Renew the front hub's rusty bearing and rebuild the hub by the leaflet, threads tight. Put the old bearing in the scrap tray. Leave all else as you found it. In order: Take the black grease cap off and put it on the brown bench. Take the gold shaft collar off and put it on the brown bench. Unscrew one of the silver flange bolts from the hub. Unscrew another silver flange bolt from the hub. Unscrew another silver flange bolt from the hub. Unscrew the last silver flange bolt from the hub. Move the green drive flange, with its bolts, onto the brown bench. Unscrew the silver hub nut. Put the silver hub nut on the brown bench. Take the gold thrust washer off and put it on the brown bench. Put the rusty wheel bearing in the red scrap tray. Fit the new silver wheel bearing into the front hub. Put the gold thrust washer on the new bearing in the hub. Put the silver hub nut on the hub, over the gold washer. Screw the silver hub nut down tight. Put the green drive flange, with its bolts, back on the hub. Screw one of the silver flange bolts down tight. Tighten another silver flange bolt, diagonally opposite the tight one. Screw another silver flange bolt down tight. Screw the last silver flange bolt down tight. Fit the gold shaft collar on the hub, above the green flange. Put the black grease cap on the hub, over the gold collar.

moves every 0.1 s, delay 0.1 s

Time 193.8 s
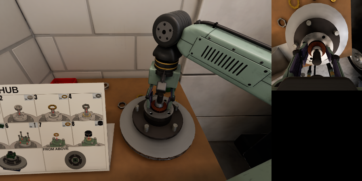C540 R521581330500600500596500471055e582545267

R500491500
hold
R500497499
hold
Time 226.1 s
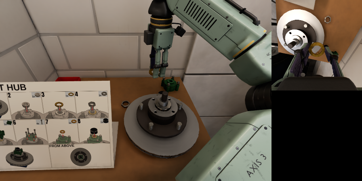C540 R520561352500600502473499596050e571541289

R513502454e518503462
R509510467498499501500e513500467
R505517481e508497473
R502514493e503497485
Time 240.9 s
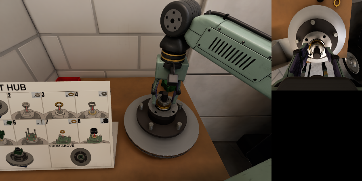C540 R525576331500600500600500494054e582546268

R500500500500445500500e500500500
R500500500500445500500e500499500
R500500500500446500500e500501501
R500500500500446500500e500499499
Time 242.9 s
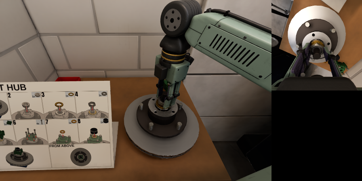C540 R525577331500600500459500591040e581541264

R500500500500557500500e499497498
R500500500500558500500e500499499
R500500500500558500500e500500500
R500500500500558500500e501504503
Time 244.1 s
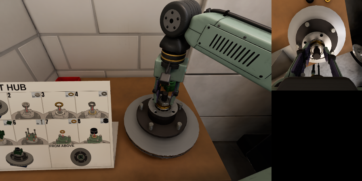C540 R526577331500600500587500451040e580540263

R499500499500558501500e500501501
R499500499500553501500e499496497
R499500499500534501500
R499500499500514501500
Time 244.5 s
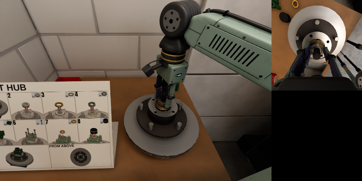C540 R526577331500600500526500404040e580540263

hold
hold
R499500499500494501514
R499500499500486501500
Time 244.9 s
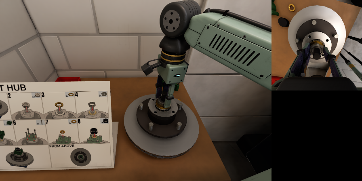C540 R526577331500600500521500402040e580539263

R500500500500470500500
R500500501500455500500e506522516
R500501500500447500500e504515510
R500500500500445500500e501506505
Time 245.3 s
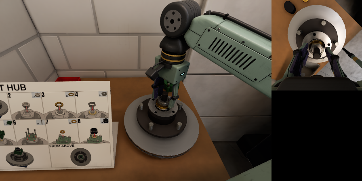C540 R525577331500600500565500424054e582545267

R500500500500445500500e500502502
R500500500500446500500e500501501
R500500500500445500500e500498499
R500500500500445500500e499497499
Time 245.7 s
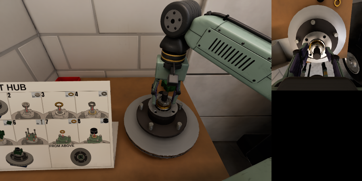C540 R525577331500600500600500494054e582547268

R500500500500445500500e500500500
R500500500500445500500e500501501
R500500500500445500500e499497499
R500500500500444500500e499497498
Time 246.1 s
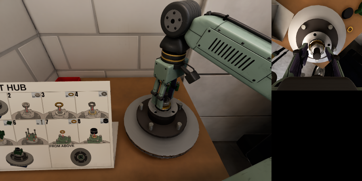C540 R525577331500600500574501568054e582547268

R500500500501446500500e500500499
R500500500501446500500e501502500
R500500500500446500500e500498499
R500500500500445500500e499497498
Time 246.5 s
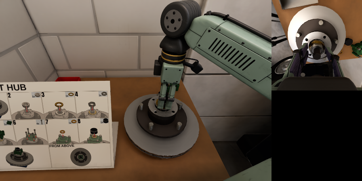C540 R525577331500600500504500600054e582547268

R500500500500445500500e501503502
R500500500500445500500e501504503
R500500500500444500500e501501500
R500500500501447500474e500501500
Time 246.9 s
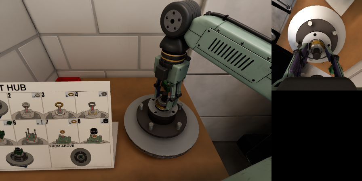C540 R525577331500600500431500572054e582547268

R500500500501462500500e500500500
R500500500500482500500
R500500500500513500500e497488492
R500500500500541500500
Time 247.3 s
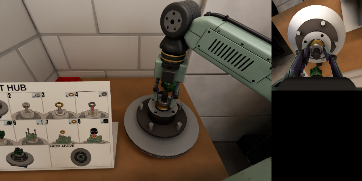C540 R525577331500600500407500536042e583548268

R500500500500556500500e493479486
R500500500500558500500e496490493
R500500500500558500500e499498499
R500500500500557500500e500500501
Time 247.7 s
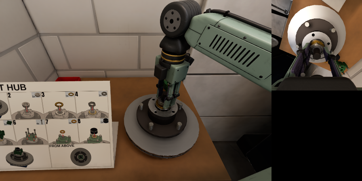C540 R525577331500600500460500592040e580540263

R500500500500557500500e501503503
R500500500500558500500e500501501
R500500500500557500500e499498499
R500500500500559500500e500500500
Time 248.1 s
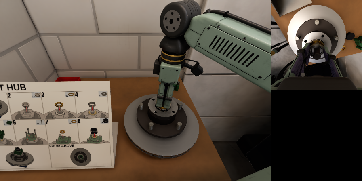C540 R525577331500600500540500591040e581541264

R500500500500557500500e501501501
R500500500500557500500e500499499
R500500500500557500500e499497497
R500500500500558500500e500500499
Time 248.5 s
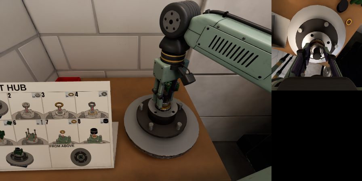C540 R525577331500600500595500532040e581541264

R500500499500559500500e502504502
R500500499500558500500e502504502
R500500499500558500500e500500499
R500500499500557500500e499497497
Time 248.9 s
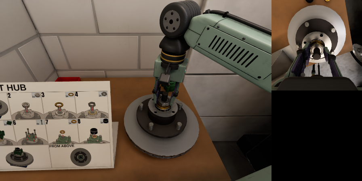C540 R525577331500600500587500450040e581541264

R500500499500558500500e500499498
R500500499500554500500e500499499
R500500499500534500500
hold
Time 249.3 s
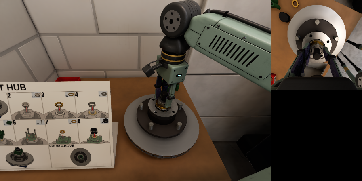C540 R526577331500600500526500404040e580540264

R500500499500502500500
hold
R499500499500499500514
R499500499500495500500
R500500499500487500500
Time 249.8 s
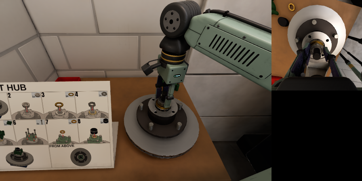C540 R526577331500600500521500402040e580540263

R500500500500471500500
R500500501500455500500e507524516
R500501501500447500500e504516511
R500500500500445500500e501503502
